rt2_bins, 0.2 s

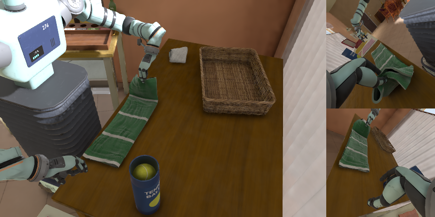R 455 -361 904, 6 7 -100, 64 77 9, 36, tips 12 6 105, 13 72 105, 5 36 62. L 457 151 887, 1 -6 -100, 0 100 -6, 0, tips 14 -37 104, 13 -54 105, 6 -37 55. Base. Camera 815 -592 1514, -24 67 -70, 94 34 0

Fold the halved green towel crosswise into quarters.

0 128 128 128 128 128 128 141 128 128 128 128 128 128 128 128 128 128 98 149 129 128 128 255 128 128 128 128 128 128 128 128 127 128 128 128
